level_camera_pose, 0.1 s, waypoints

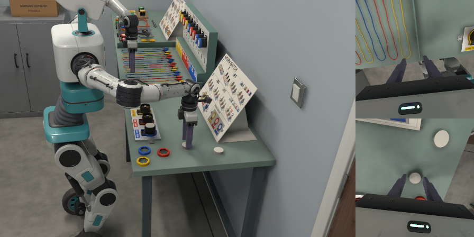R 81 909 1364, 0 100 0, 19 0 -98, 58. L -214 805 1910, 0 100 0, 20 0 -98, 60. Base. Camera 937, 2 50 86, 100 -5 0
R520727591500600500519500402058 L447701727500600500520500402060 B500500500

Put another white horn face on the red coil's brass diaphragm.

R520729591500600500519500402058 L446701727500600500519500402060
